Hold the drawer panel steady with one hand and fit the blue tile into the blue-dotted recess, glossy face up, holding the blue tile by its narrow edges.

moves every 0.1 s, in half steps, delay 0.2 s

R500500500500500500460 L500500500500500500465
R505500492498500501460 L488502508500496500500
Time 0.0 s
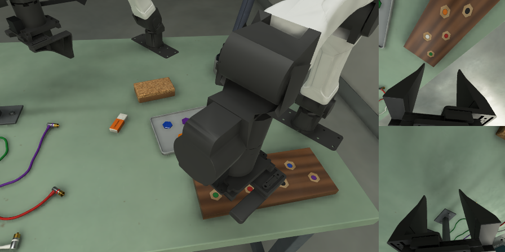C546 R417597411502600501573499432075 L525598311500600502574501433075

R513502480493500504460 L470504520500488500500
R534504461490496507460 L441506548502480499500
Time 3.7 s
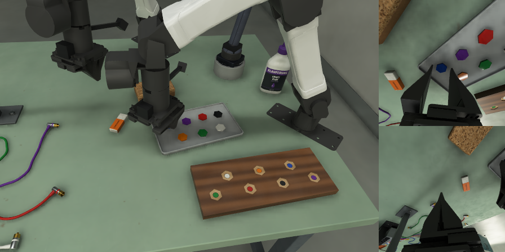C546 R446601387498599486586495450000 L491621367501600502590499456040

L508514495
L509514496
hold
L509514496499500496500
L507512496
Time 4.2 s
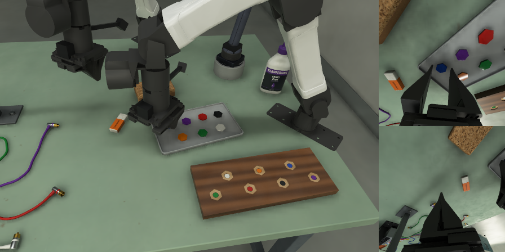C546 R446601387498599486586495450000 L491621367502600502590499456040

hold
hold
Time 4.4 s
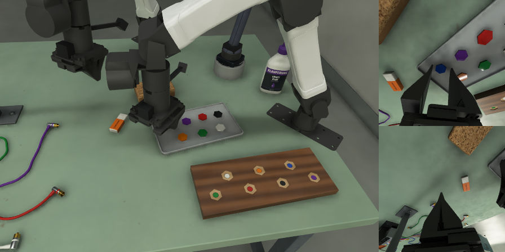C546 R446601387498599486586495450000 L491621367502600502590499456040

hold
hold
L497504492497500499500
L490498492497500502500
L487498492498500504500
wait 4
L490498492
hold
hold
L493500493498500501500
L496504493498500501480
L497504495
hold
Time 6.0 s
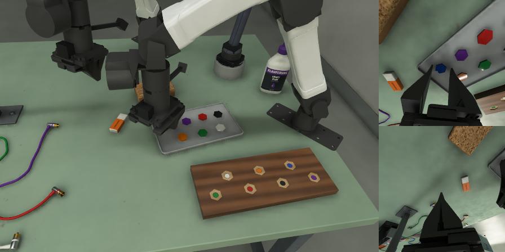C546 R446601387498599486586495450000 L491621367502600502590499456027

L497504495498500501496
hold
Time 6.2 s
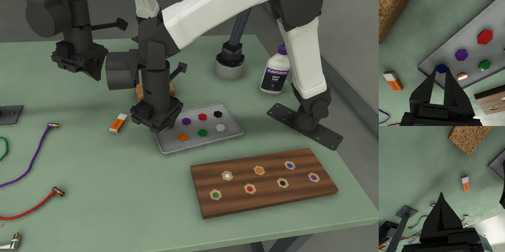C546 R446601387498599486586495450000 L491621367502600502590499456022

hold
L498486494
R508508495 L499470491
R513502475494498499500 L505456482
R521496448488496500500 L515446469498498501500
R543494408482492502500 L545440440499490498500
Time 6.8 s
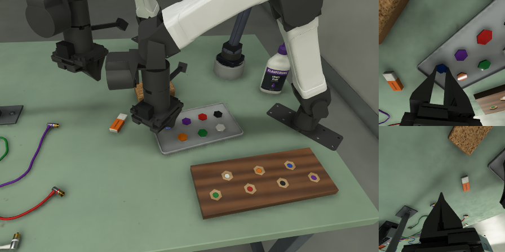C546 R447601387498599486586495450000 L492621367503600502590499456022

R565494369477488501500 L579434416501482494500
R588500350474486500500 L604434399504474495500
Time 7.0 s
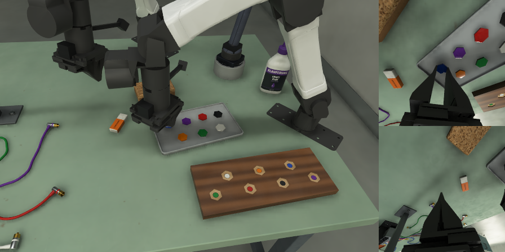C546 R448601383498599484587494452000 L493618364503600502591498458022

R606506350476484499500 L623442399507470493500
R616510363476484496500 L633454411510470493500
